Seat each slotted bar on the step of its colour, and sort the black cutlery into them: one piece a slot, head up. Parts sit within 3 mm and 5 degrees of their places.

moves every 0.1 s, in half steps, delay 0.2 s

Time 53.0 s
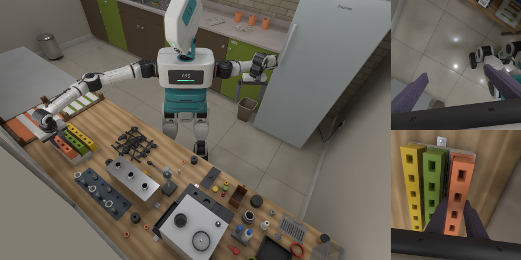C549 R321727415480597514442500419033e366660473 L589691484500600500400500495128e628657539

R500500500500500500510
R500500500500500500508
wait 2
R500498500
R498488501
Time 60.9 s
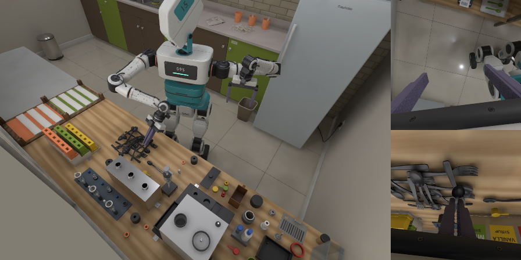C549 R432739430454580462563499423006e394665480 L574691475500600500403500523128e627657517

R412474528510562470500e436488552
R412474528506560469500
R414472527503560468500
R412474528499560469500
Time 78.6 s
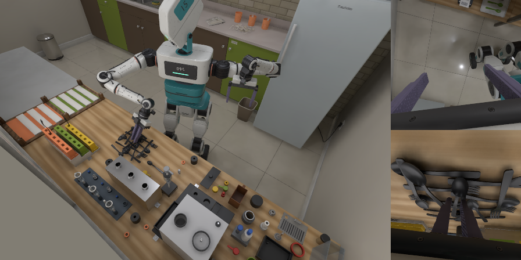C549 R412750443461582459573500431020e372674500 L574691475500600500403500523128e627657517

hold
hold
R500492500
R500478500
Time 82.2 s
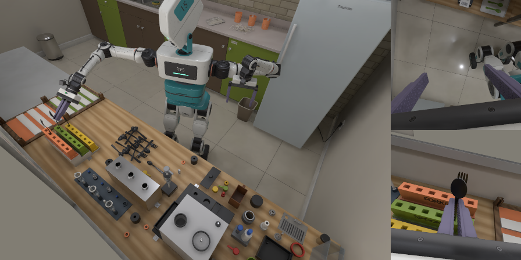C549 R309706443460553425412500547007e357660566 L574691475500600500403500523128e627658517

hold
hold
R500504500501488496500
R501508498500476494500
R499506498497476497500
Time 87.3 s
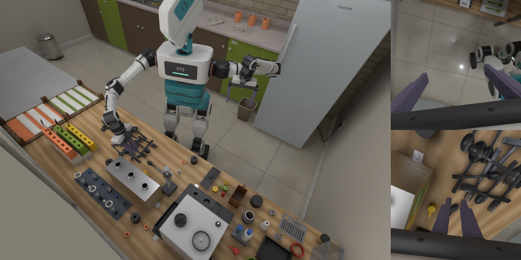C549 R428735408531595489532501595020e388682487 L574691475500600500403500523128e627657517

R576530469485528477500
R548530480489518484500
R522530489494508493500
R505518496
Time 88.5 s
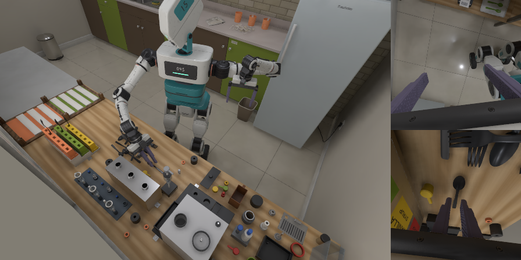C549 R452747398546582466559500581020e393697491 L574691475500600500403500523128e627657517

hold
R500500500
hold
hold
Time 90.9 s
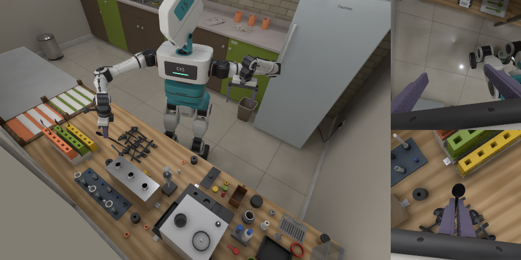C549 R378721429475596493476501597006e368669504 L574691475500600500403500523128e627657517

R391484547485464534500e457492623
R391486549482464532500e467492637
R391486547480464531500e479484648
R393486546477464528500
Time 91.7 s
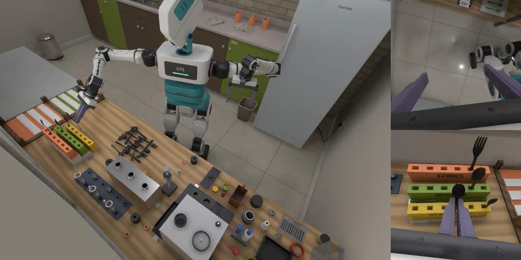C549 R329714450449568447428500569006e355662560 L574691475500600500403500523128e627657517

R476520511493492506500
R492514502
hold
R500502500
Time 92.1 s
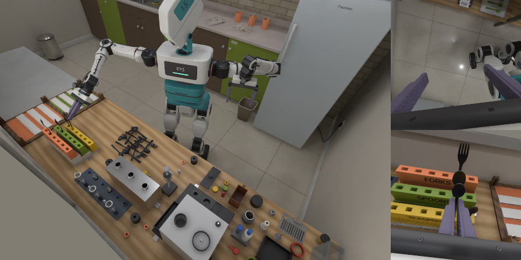C549 R318716455452557433419499558006e358658572 L574691475500600500403500523128e627657517

R500502500500498500500
hold
R500500500
hold
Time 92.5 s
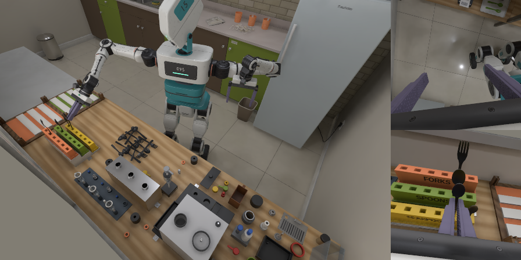C549 R317717455452557433419500558006e358658572 L574691475500600500403500523128e627657517

R499506498
R499516498499498498500
R499524498
R499530498
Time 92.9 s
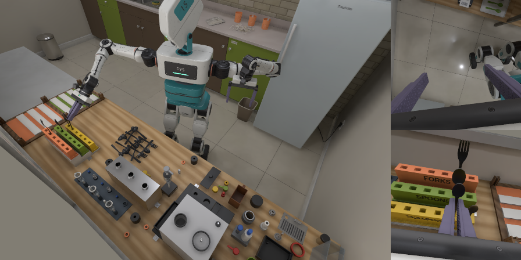C549 R317718455452557433418500558006e358658572 L574691475500600500403500523128e627657517

R499540498
R498550499
R499546498
R500536500
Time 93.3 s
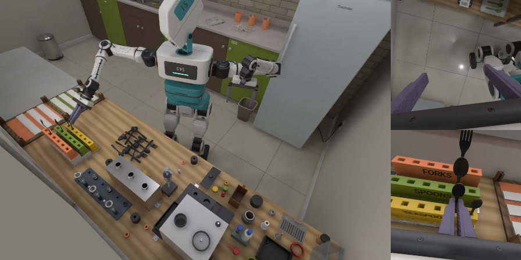C549 R317726454453557432418500557006e358659570 L574691475500600500403500523128e627657517

R500520500
hold
hold
hold
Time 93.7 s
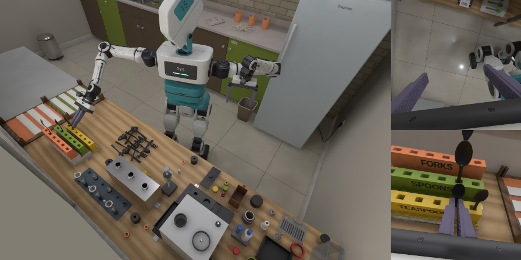C549 R317732454453557432418500557006e357661567 L574691475500600500403500523128e627657517

hold
hold
R498500501
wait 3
R500498500500500500510
R500498500500500500509
R500500500
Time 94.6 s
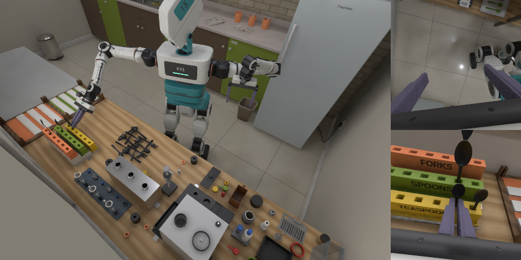C549 R317732454453557432418500557006e357661567 L574691475500600500403500523128e627657517

hold
hold
hold
R504496505
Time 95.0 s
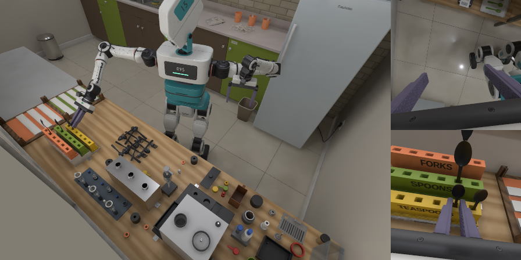C549 R317732454453557432418500557016e357661567 L574691475500600500403500523128e627657517

R511486516
R522476527
R537468533
R558470520502498499500
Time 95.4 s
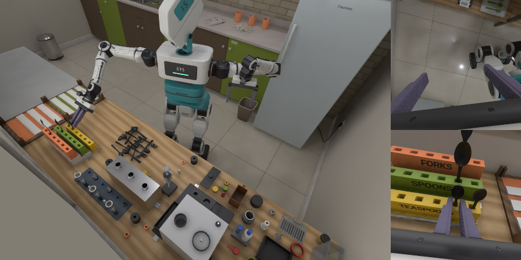C549 R318731456453557432418500557015e357660569 L574691475500600500403500523128e627657517

R585478498505496496500
R604486478507496496505
R612492469509496495500
R615494464510496493500
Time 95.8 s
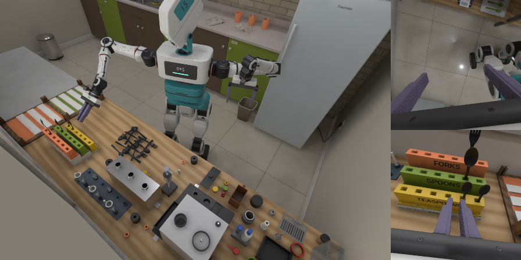C549 R331725460455558433417500556015e360657575 L574691475500600500403500523128e627657517

R614494462510496493500
R614498462514496490500
R615504464519496488500e485528400
R615508464525494484500e493520385
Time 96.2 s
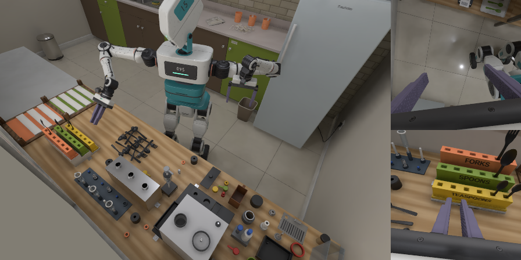C549 R356723453459565436416500554020e356662564 L574691475500600500403500523128e627657517

R613512465530494481500e506520373
R611518465536496479500e519520365
R613524465541496476500e532512361
R612526463546496474500e543504364
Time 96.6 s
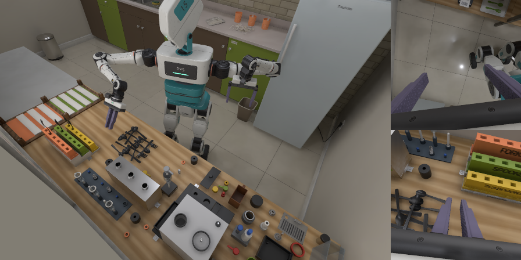C549 R381724445470580448414500551020e355667539 L574691475500600500403500523128e627657517

R611530465550496473500
R611532467552496470500
R609532468552496470500
R599534469546496474500
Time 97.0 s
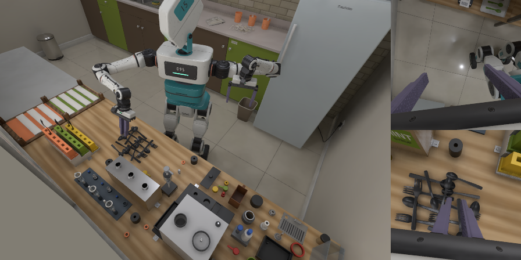C549 R406730437487597479412499548020e365669509 L574691475500600500403500523128e627657517

R584538473539496478500
R561540482528498483500
R534536488516500489500
R511528495505500496500
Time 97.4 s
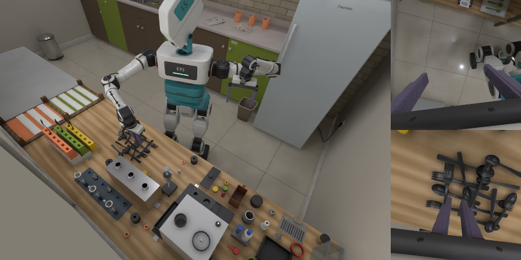C549 R428737431507598516411499545020e386674486 L574691475500600500403500523128e627657517

R501514498
hold
hold
R500514500
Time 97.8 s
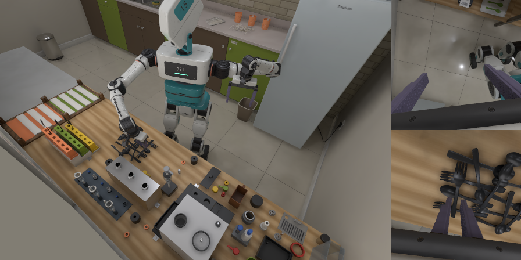C549 R432743430512596524410500544020e393677482 L574691475500600500403500523128e627657517

R501530502
R501536504500502500500
R501532502
R501520502
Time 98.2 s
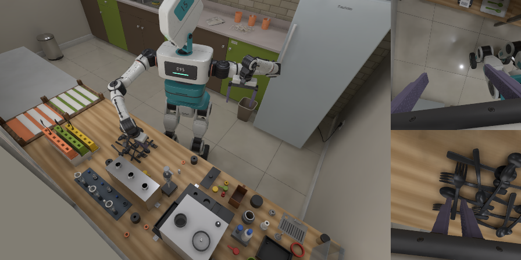C549 R432746430511597523410500544020e393678482 L574691475500600500403500523128e627657517

hold
hold
R500500500500500500480
hold
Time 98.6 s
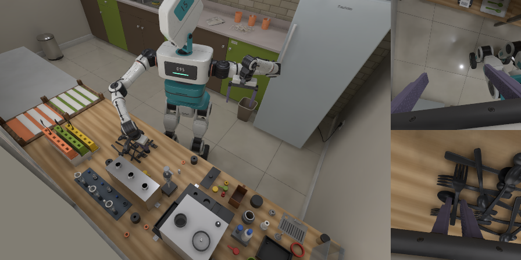C549 R433751430512597523411500545020e394681483 L574691475500600500403500523128e627657517

hold
hold
hold
hold
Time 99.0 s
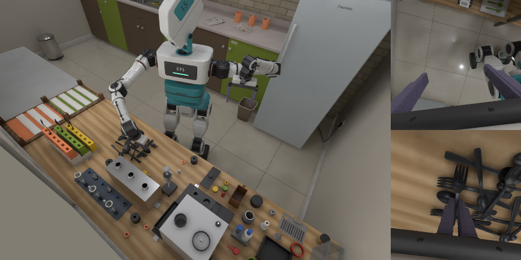C549 R433751430512597523411500545008e394681483 L574691475500600500403500523128e627657517

hold
hold
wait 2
R499484498
R496466499498500501500e490478501
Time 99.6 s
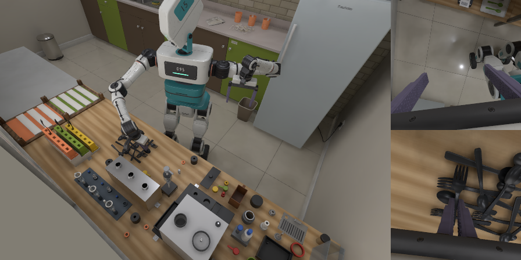C549 R433751430512597523411500545008e394681483 L574691475500600500403500523128e627657517

R477446499491500505500
R454436499484500509500
R428436496475502514500
R405440497468502518500
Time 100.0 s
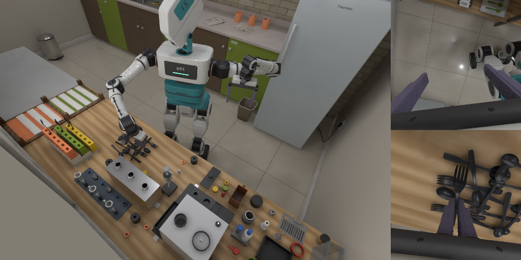C549 R429742430509598518411500545008e390676484 L574691475500600500403500523128e627656517

R394444496464502519500
R394446494462502520500e429468577
R394448494462502520500
R392448494463502521500
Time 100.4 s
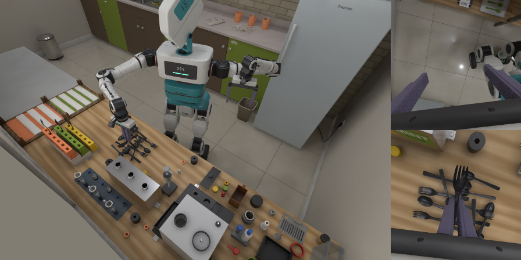C549 R408729429496600492412500547008e375670496 L574691475500600500403500523128e627657518

R390450495461502522500
R390452495461502522500
R390456495461502522500
R390458493461502524500
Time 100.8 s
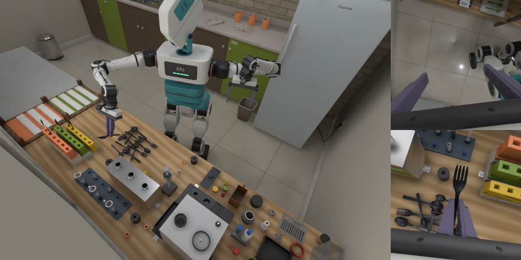C549 R384718427481591463412501548008e362666515 L574691475500600500403500523128e627657517

R388460493461502524500
R386462494459502523500
R386464494457502523500
R386464494457502525500
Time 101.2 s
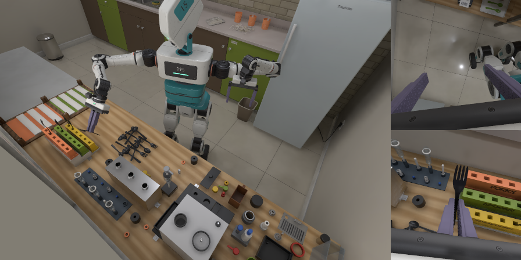C549 R359708426466571439413500549008e356666534 L574691475500600500403500523128e627657517

R386466494459502524500
R388470493461502522500
R402482487466502518500
R421496479475502514500
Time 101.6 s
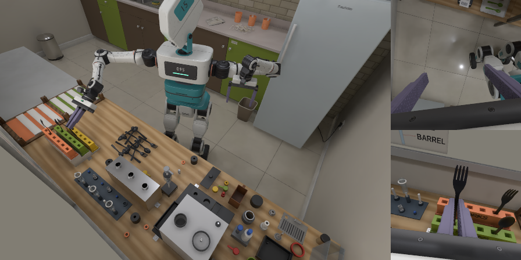C549 R334701424455542421413500550008e355665550 L574691475500600500403500523128e627657517

R446506474486500508500e499510475
R470512476495500504500e499504475
R485508486
R496504495
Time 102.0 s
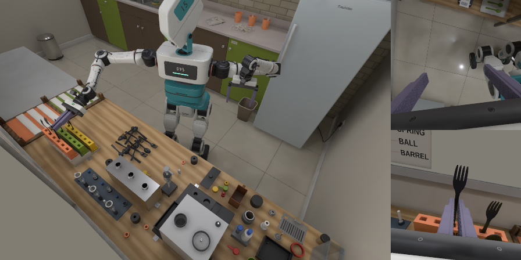C549 R319700420452525416413500550008e355667551 L574691475500600500403500523128e627657517

hold
hold
R502502499500510500500
R502506499498518501500
R501508498
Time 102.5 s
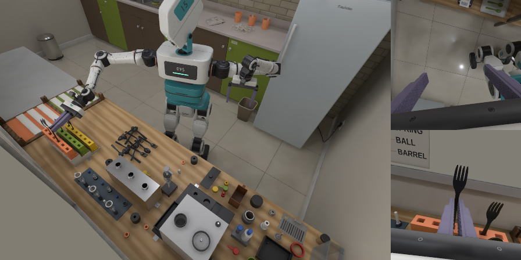C549 R318701419451525416413500550008e355667548 L574691475500600500403500523128e627657517

R499510498501504502500
R500518500
R500530500
R500542500
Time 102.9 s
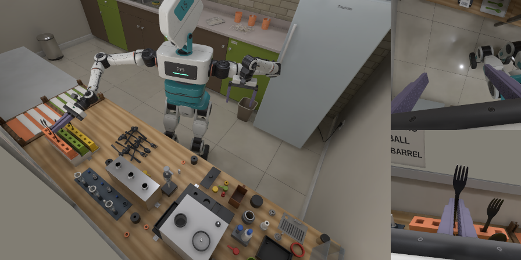C549 R318702418444524420418500557008e355669545 L574691475500600500403500523128e627657517

R499548498
R499546498
R500536500
R501520502
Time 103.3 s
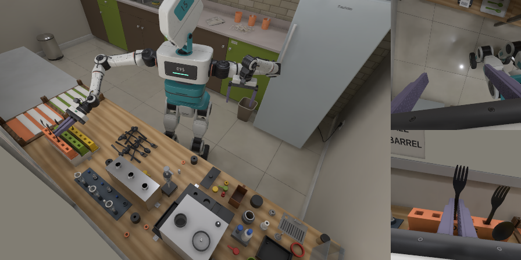C549 R318711418444524420418499557008e355672543 L574691475500600500403500523128e627657517

hold
hold
R500500500500500500510
R500500500500500500507
hold
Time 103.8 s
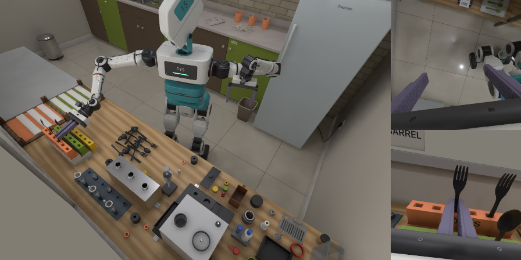C549 R318716418444524420418500557008e356674542 L574691475500600500403500523128e627657517

hold
R501500502
R510496512
R520492525
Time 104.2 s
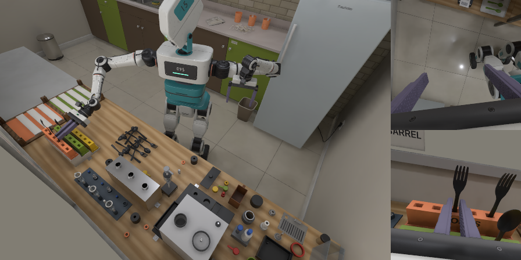C549 R318716418444524420418500557015e356674542 L574691475500600500403500523128e627657517

R533490540503498497500
R547492545507492494505
R567502537517480489500
R585514525531470485500
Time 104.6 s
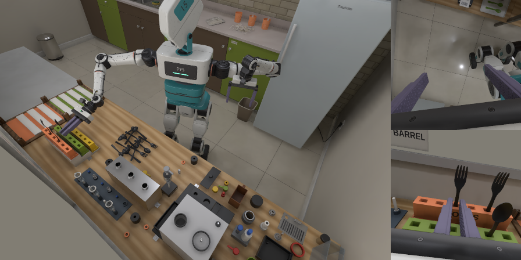C549 R324714425446526420417500556015e355671548 L574691475500600500403500523128e627657517

R588518516535466484500
R584518511535464485500
R584518509535464485500
R590520509540462488500
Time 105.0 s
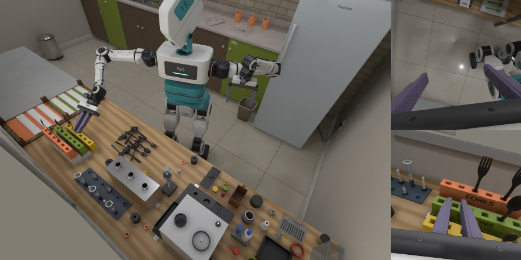C549 R341717431467548419407499537020e355665557 L574691475500600500403500523128e627657517

R599524510545458491500
R610526512548456494500
R615528514551452497500e497506420
R617528516555452503500
